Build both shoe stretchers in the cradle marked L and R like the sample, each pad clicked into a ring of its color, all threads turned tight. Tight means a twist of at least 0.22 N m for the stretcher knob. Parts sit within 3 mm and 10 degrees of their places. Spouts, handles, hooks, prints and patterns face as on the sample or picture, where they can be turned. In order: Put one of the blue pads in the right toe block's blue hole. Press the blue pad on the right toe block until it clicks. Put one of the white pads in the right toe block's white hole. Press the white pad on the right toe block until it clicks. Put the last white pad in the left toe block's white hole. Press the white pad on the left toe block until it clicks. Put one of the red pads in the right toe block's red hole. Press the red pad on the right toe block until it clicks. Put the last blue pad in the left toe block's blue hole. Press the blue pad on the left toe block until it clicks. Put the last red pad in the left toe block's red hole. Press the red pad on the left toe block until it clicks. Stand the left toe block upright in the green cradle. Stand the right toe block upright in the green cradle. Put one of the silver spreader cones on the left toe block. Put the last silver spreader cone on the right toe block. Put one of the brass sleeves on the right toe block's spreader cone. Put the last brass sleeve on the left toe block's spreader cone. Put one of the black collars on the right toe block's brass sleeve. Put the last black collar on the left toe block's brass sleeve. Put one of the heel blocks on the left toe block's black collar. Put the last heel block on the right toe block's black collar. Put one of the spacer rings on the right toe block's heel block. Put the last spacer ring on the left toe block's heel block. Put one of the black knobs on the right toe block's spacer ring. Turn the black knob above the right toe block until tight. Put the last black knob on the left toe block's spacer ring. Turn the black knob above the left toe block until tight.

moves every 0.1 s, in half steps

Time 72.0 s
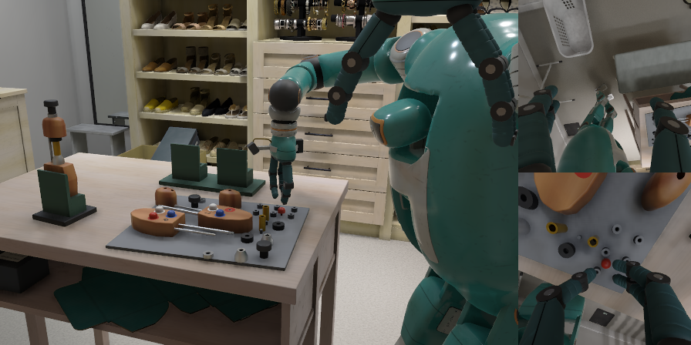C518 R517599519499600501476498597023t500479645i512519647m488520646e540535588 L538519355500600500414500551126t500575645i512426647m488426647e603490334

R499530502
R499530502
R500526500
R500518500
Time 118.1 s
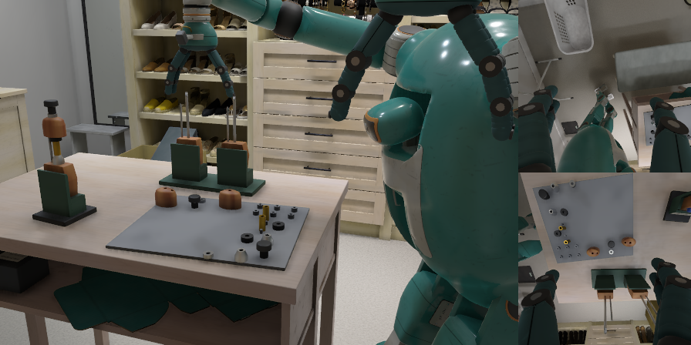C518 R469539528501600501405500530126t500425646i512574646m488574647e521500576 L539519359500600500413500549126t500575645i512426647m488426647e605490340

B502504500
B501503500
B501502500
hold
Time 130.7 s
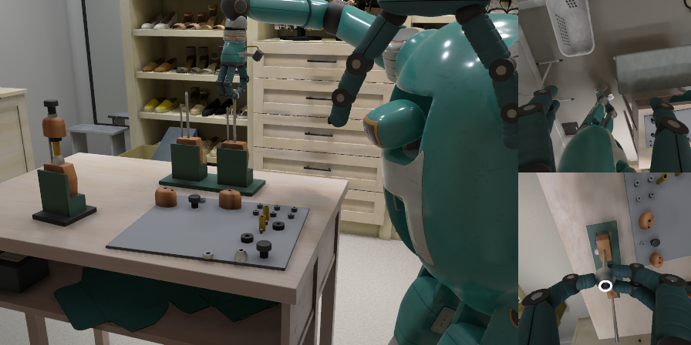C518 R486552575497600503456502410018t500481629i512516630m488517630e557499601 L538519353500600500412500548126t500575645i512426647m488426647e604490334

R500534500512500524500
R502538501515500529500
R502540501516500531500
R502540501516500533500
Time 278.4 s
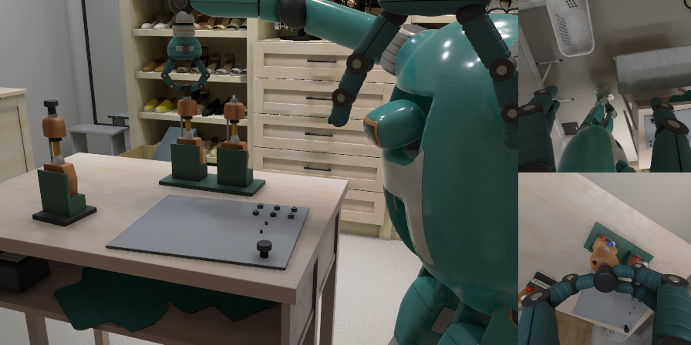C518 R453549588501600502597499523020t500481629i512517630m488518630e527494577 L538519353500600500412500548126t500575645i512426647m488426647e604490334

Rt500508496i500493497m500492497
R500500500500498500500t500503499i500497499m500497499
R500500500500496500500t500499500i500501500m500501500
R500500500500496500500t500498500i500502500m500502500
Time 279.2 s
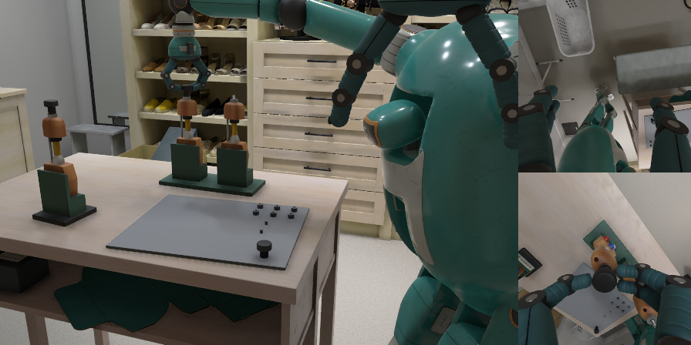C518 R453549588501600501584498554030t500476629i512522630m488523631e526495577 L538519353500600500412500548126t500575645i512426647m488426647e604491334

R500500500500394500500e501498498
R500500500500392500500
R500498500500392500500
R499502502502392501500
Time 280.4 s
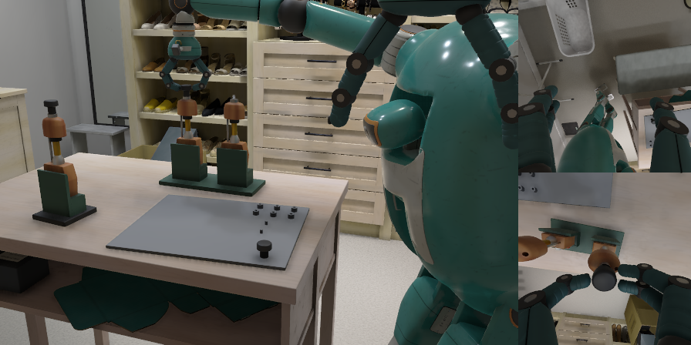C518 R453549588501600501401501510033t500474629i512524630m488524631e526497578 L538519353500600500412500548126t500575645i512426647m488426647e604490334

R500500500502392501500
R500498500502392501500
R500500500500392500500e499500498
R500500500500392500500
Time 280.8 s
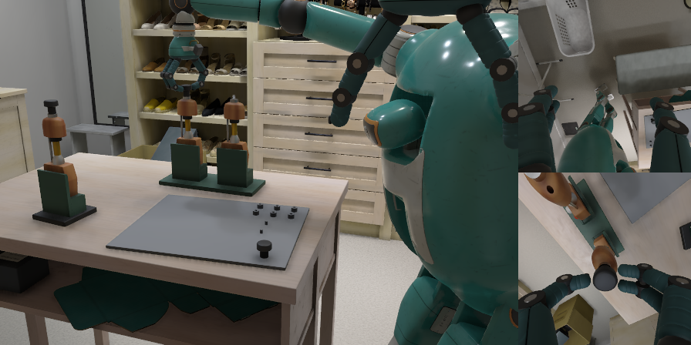C518 R453548588501600501432501427033t500474629i512524630m488524631e526497578 L539519353500600500412500548126t500575645i512426647m488426647e604490334

R500500500500392500500
R500504500501392498500
R500500500500392500500
R500500500500392500500e502496501
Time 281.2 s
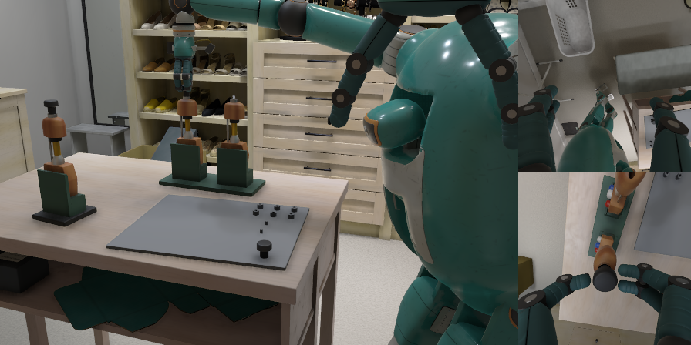C518 R453549588501600501497501400033t500474629i512524630m488524631e526499578 L538519353500600500412500548126t500575645i512426647m488426647e604490334

R500498500502392501500
R500498500502392501500
R500498500500390500500
R500502500500392500500
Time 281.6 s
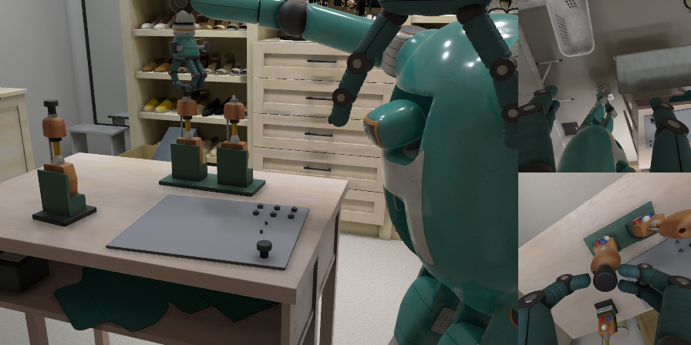C518 R453548588501600501571500430033t500474629i512524630m488524631e526499579 L538519353500600500412500548126t500575645i512426647m488426647e604490334

R500502500500400500500e500498500
R500500500500438500500
R500498500500478500500
hold
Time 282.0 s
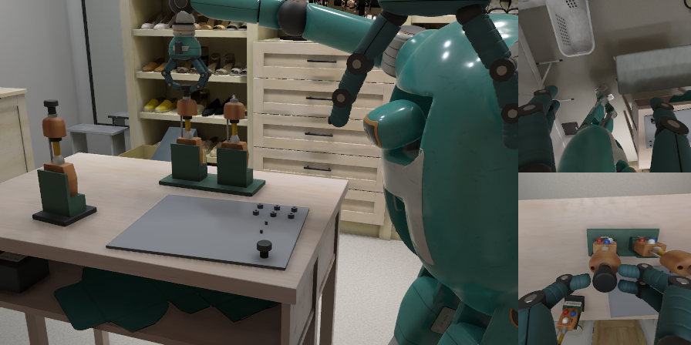C518 R453548588501600501596499472033t500474629i512524630m488524631e526498579 L538519353500600500412500548126t500575645i512426647m488426647e604490334

hold
R498500499500502500500t500505500i500496500m500496500
R498500499500504500500t500506500i500495500m500495500
Rm500495500
R500500500500510500500t500503500i500495500m500495500
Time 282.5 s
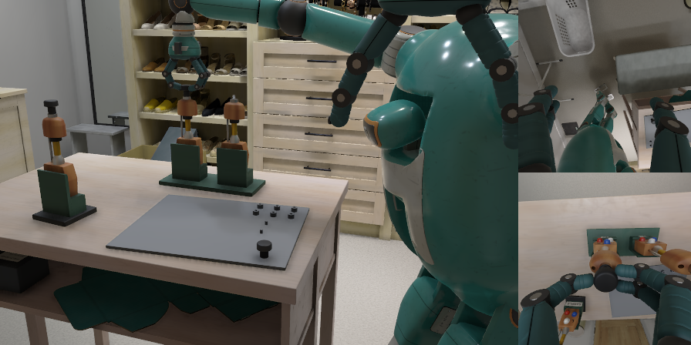C518 R453549588501600501595499470026t500478629i512521630m488521631e526498578 L538519353500600500412500548126t500575645i512426647m488426647e604490334

R500500500500544500500t500498500i500500501m500499500
R502502501500582500500t500502498i500497498m500496498
R502502501500602500500t500508495i500494496m500493496
R500500500500606500500t500511494i500491495m500491495
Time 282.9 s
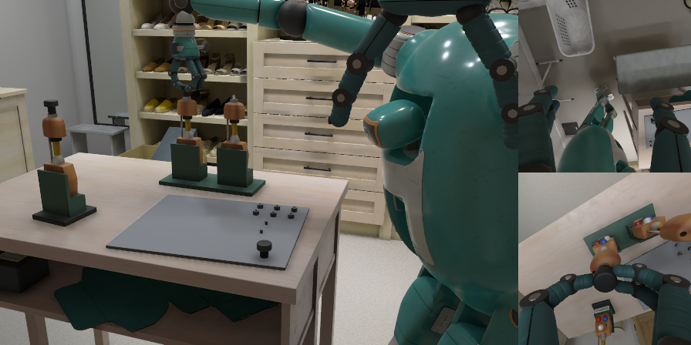C518 R453549588501600501567500426022t500479628i512518630m488519630e526499579 L538519353500600500412500548126t500575645i512426647m488426647e604490334

R498500499500608500500i500493497m500492496e501492496
R501498498500608500500t500511495i500491497m500490496
R500498500500608500500
R500498500500608500500i500491497
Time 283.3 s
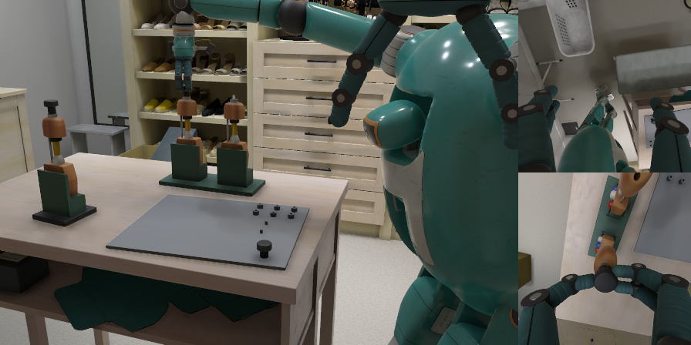C518 R453549588501600502502502400020t500480628i512517629m488518630e526498578 L538519353500600500412500548126t500575645i512426647m488426647e604491334

R500500500500608500500t500511495m500490496
R500500500499608502500e502494501
R500500500499608502500
R500500500498608499500
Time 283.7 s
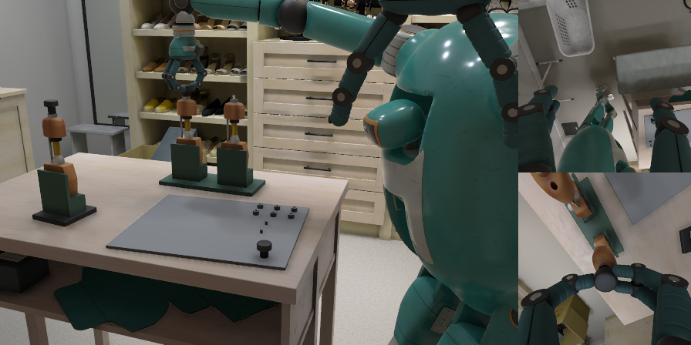C518 R453549588501600502421502438020t500481628i512517630m488518630e527497578 L538519353500600500412500548126t500575645i512426647m488426647e604490334

R500500500498608499500
R500500500500608500500e502492499
R500500500500608500500
R500500500500610500500
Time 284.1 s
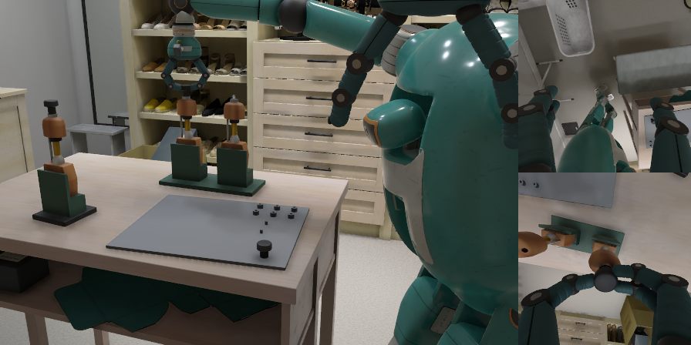C518 R453549588501600501401501516020t500481628i512517630m488518630e526496578 L538519353500600500412500548126t500575645i512426647m488426647e604490334

R500500500500610500500
R500500500500608500500
R500500500500608500500e502492499
R500500500500608500500
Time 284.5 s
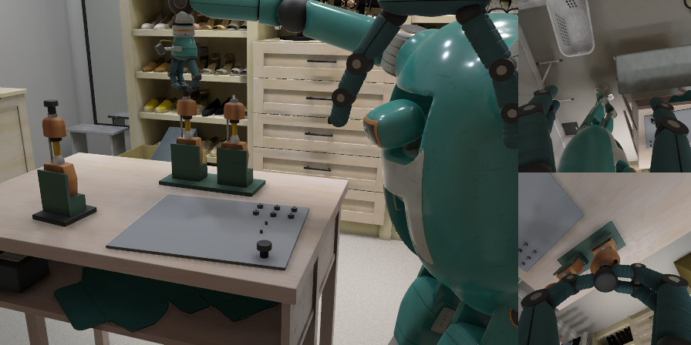C518 R453549588501600502445499583020t500481628i512517630m488518630e526496578 L538519353500600500412500548126t500575645i512426647m488426647e604490334

R502500501500608500500
R502500501499608502500
R499500502499608502500e501494498
R500500500498608499500
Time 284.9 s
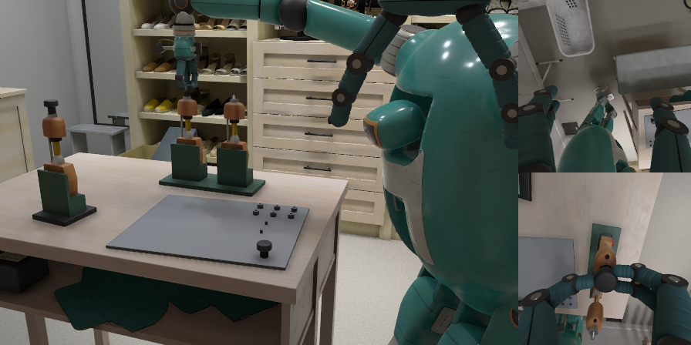C518 R453549588501600502513498599020t500481628i512517630m488518630e527495578 L538519353500600500412500548126t500575645i512426647m488426647e604490334

R498500499498610499500
R500502500500610500500
R500500500500608500500t500510496e502492501
R500500500500600500500
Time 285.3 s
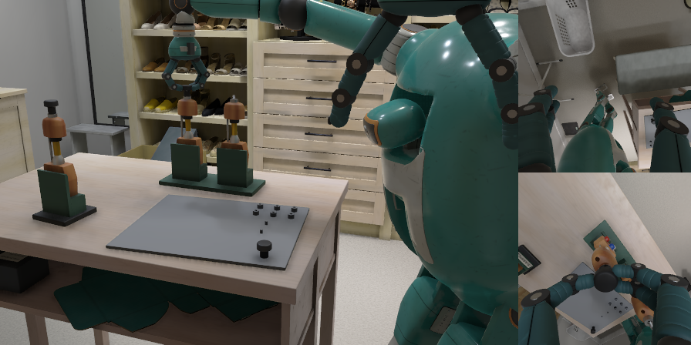C518 R453549588501600501587499549020t500481629i512517630m488518630e527494577 L538519353500600500412500548126t500575645i512426647m488426647e604490334

R500500500500562500500
R500500500500522500500t500510495
hold
hold
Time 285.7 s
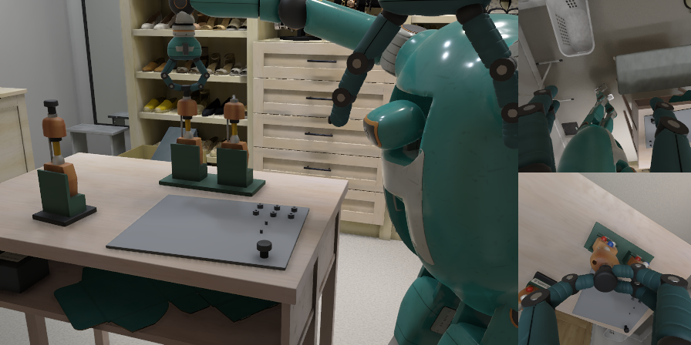C518 R453549588501600501597499523020t500480629i512517630m488518630e527494577 L538519353500600500412500548126t500575645i512426647m488426647e604491334

R500500500500498500500t500505498i500496498m500495498
R500500500500496500500t500500501i500499500m500499500
Rt500498500i500501500m500501500
R502502501500494500500t500497500i500503500m500503500
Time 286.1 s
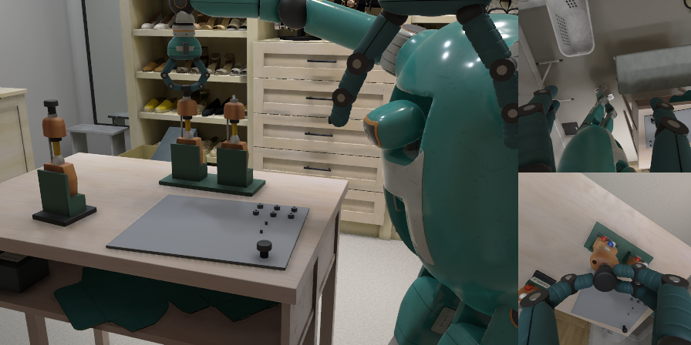C518 R453549588501600501597499526023t500478629i512518631m488519631e527494577 L538519353500600500412500548126t500575645i512426647m488426647e604491334

R500502500500460500500t500497500i500504500m500504500
R500500500500424500500t500496500i500506500m500505500
R500500500500408500500e498502499
R500500500500404500500
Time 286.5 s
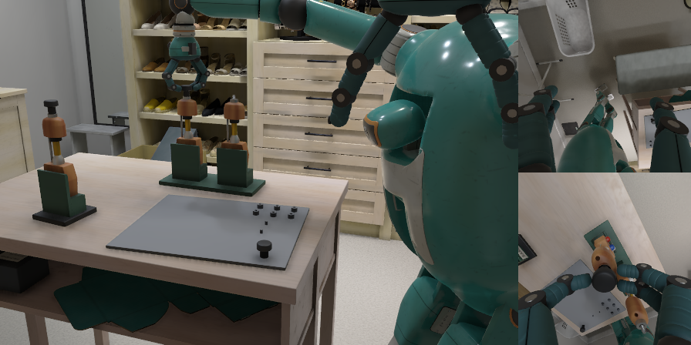C518 R453549588501600501568499574032t500474629i512524630m488524631e527495577 L538519353500600500412500548126t500575645i512426647m488426647e604490334

R500500500500402500500
R500502500502402501500
R500500500502402501500e499500502
R500498500500408500500
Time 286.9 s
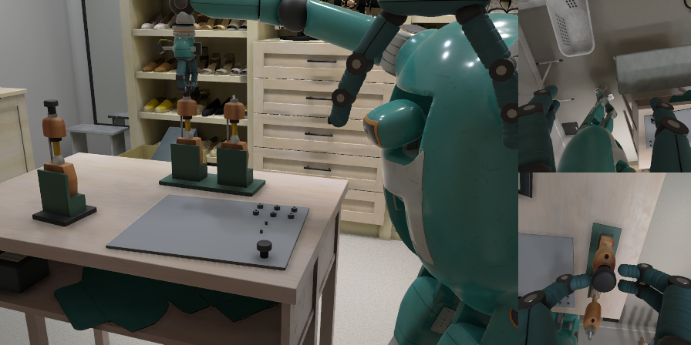C518 R453549588501600502500498600033t500474629i512524630m488524631e527496578 L538519353500600500412500548126t500575645i512426647m488426647e604490334

R500498500500442500500
R500502500500480500500
hold
R500500500
Rt500506500i500496500m500496500
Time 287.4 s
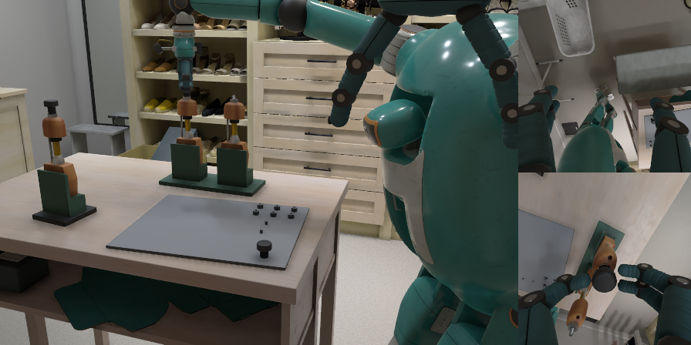C518 R453549588501600501483499599033t500474629i512524630m488524631e527496578 L538519353500600500412500548126t500575645i512426647m488426647e604490334

R500498500500502500500t500507500i500495500m500495500
R498500499500504500500i500495500m500495500
Ri500495500m500495500
Rt500497500i500499500m500499500
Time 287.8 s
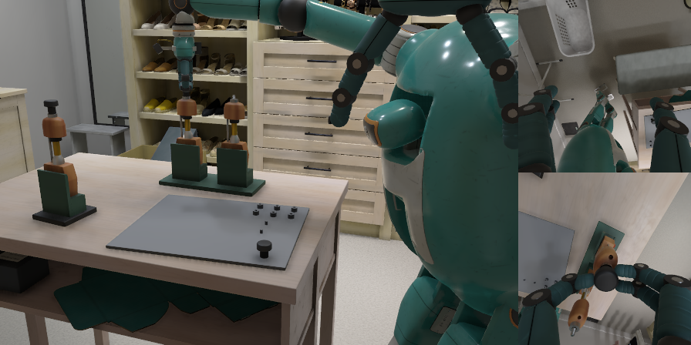C518 R453549588501600501485499599023t500479630i512520631m488519631e526496578 L538519353500600500412500548126t500575645i512426647m488426647e604490334

Rt500505496i500495497m500494497
R500500500500506500500t500513492i500489494m500489494
R500500500500536500500t500519489i500486492m500485492
R500500500500566500500t500516490m500487493e501492498
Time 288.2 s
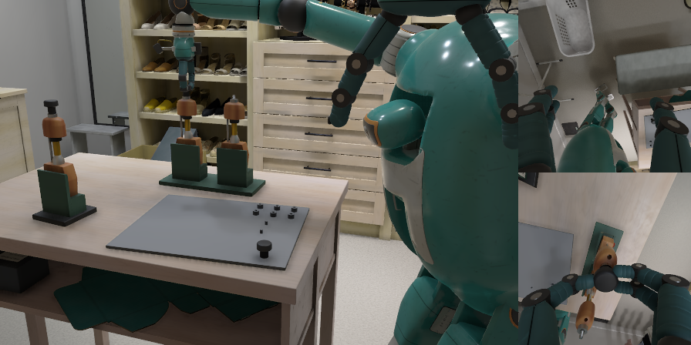C518 R453549588501600501504498600019t500481628i512518629m488518629e526496578 L538519353500600500412500548126t500575645i512426647m488426647e604490334

R500498500500582500500t500517491i500485494m500485493
R500498500500588500500
R500498500500588500500
R500500500500582500500t500517490i500485493
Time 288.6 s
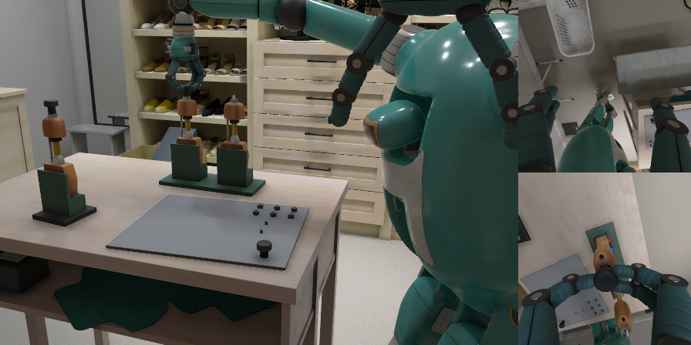C518 R453549588501600502563498578019t500481628i512517630m488517630e526495577 L538519353500600500412500548126t500575645i512426647m488426647e604491334

R500500500500552500500
R500500500500520500500
hold
hold
R500500500498504501500t500513493i500489495m500488495
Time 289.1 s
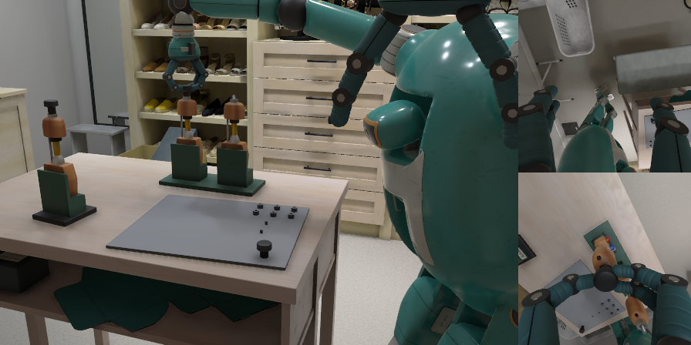C518 R453549588501600502574498567019t500481628i512517630m488517630e526495577 L538519353500600500412500548126t500575645i512426647m488426647e604491334

R500500500498506501500t500505498i500496499m500496499
Rt500499500i500501500m500501500
Rt500498500i500502500m500502500
R500500500500500500500t500497500i500503500m500503500
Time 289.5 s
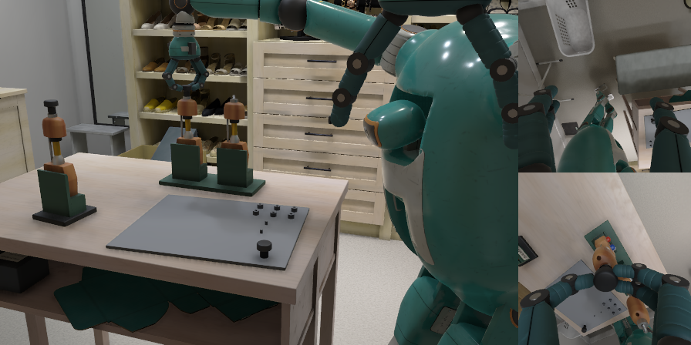C518 R453549588501600501575499566023t500479629i512519630m488519631e527495577 L538519353500600500412500548126t500575645i512426647m488426647e604491334

R500494500500498500500t500496500i500504500m500503500
R500482500500498500500t500493500i500508500m500507500
R501468498500498500500t500495500i500506500
R504456493500492500500m500504500e499476487
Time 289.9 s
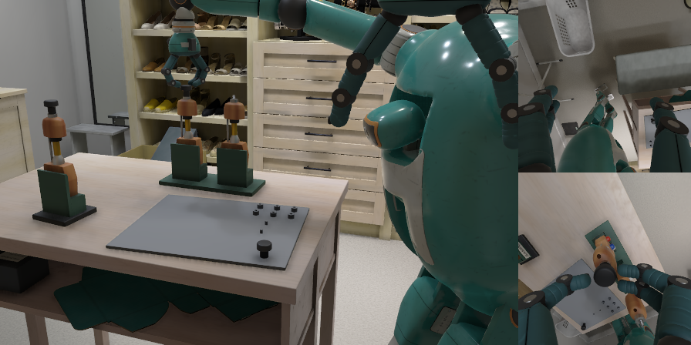C518 R453545587501600501574499567035t500473629i512525630m488525631e526494577 L538519353500600500412500548126t500575645i512426647m488426647e604491334

R507452483502484501500m500501500
R519466460500476500500t500500501
R530490438501470498500
R535506425500468500500
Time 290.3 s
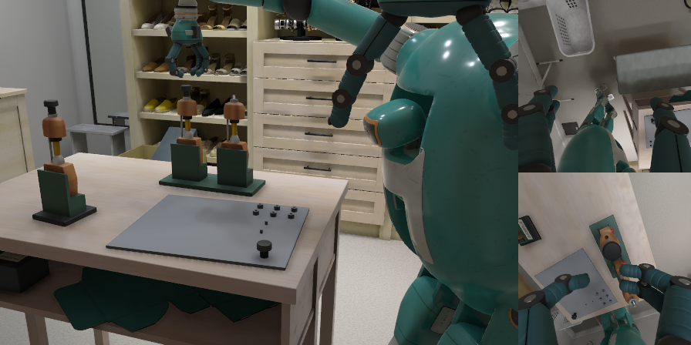C518 R457538579501600502562498579037t500472630i512526630m488526631e530488578 L538519353500600500412500548126t500575645i512426647m488426647e604490334

R537520417500466500500
R539530417500464500500
R539538417498464499500e513496512
R539542419499464498500
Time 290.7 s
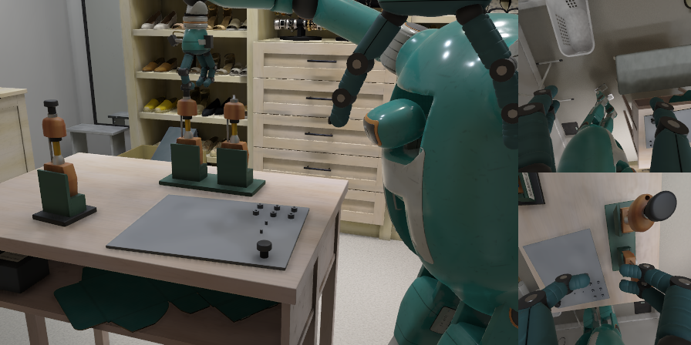C518 R464544561500600502538498592037t500473630i512526630m488526631e535488583 L538519353500600500412500548126t500575645i512426647m488426647e604490334

R539542419499462498500
R537544419498462499500
R536546421500464500500
R536546421500464500500
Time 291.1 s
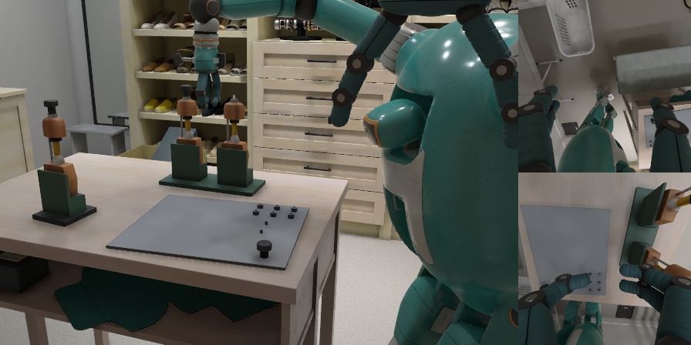C518 R472554543500600502511498599037t500473630i512526630m488526631e534489583 L538519353500600500412500548126t500575645i512426647m488426647e604490334

R536546423498464499500
R536548423498464499500e478508482
R536548423498462499500e474504474
R536548423500462500500
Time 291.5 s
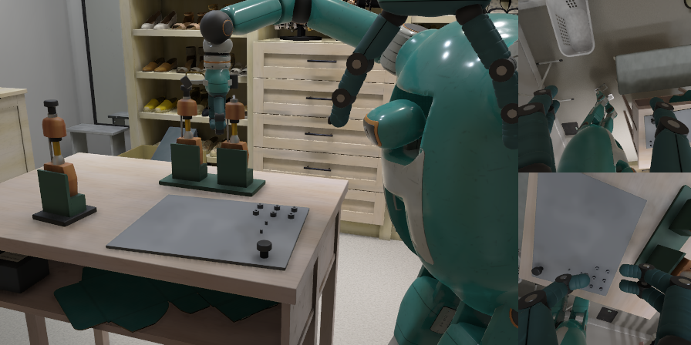C518 R480565525500600501482499598037t500473630i512526630m488526631e529491578 L538519353500600500412500548126t500575645i512426647m488426647e604490334

R536548423500464500500
R536548423498464499500
R536550423498464499500
R536550423500464500500
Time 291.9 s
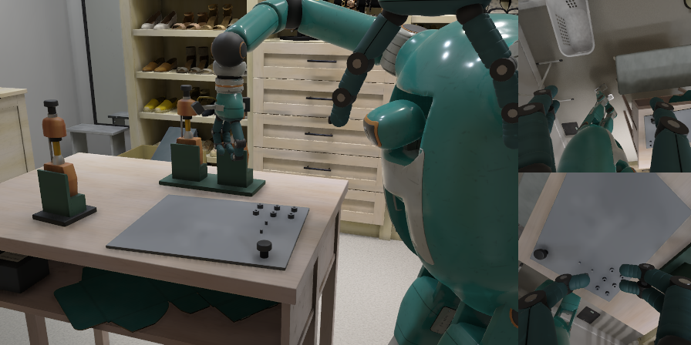C518 R487574510500600501458499591037t500473630i512526630m488526631e521495570 L538519353500600500412500548126t500575645i512426647m488426647e604491334

R536550423500464500500
R536548423500464500500e465520439
R536550423498462499500e466520435
R535548425498462499500
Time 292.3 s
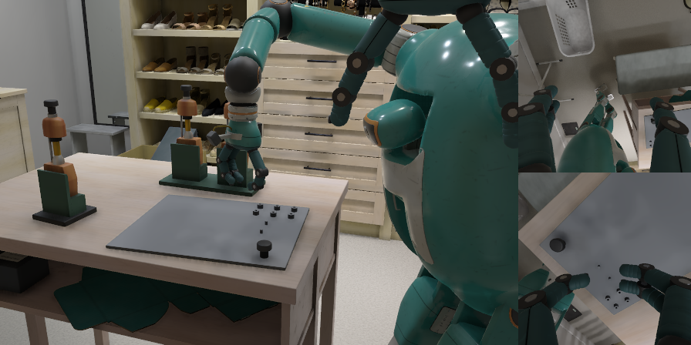C518 R495586490500600501432499573037t500473630i512526630m488526631e513499556 L538519353500600500412500548126t500575645i512426647m488426647e604490334

R537550425500464500500
R533544424499466502500
R532544430500468500500
R525536445500474500500
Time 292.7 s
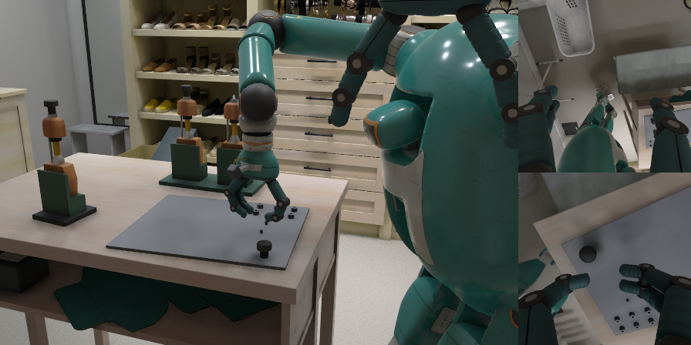C518 R503597473500600501415499552037t500473630i512526630m488526631e507507540 L538519353500600500412500548126t500575645i512426647m488426647e604491334

R519524462498480499500
R510514478498488499500
R505506489
R501502496
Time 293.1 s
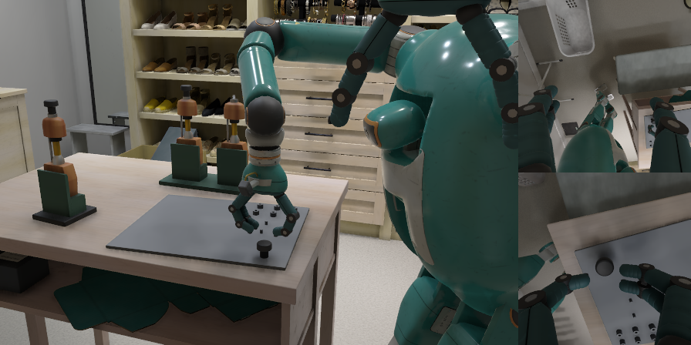C518 R505601467500600500410500543037t500473630i512526630m488526631e506510534 L538519353500600500412500548126t500575645i512426647m488426647e604491334

R501502498
hold
hold
hold
